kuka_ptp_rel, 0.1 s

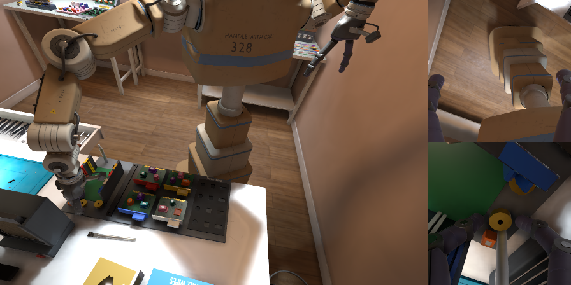R joints 51 71 -92 58 -49 1 81, 256 -662 27, -1 -14 -99, 100 -1 -1, 36, tips 0 -26 145, 0 26 147. L joints 143 19 -103 119 -69 46 -78, 281 144 438, 0 0 -100, 0 -100 0, 126, tips 0 75 146, 0 -74 147. Torso joints 568. Base. Camera 682 -431 689, -61 33 -72, 38 92 11

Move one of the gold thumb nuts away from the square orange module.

R: PTP_REL {A1 0.00, A2 -0.03, A3 -0.01, A4 -0.09, A5 0.00, A6 0.05, A7 -0.04}
R: GRIP(28.0)
L: PTP_REL {A1 0.00, A2 -0.05, A3 0.00, A4 -0.05, A5 -0.01, A6 0.01, A7 -0.01}
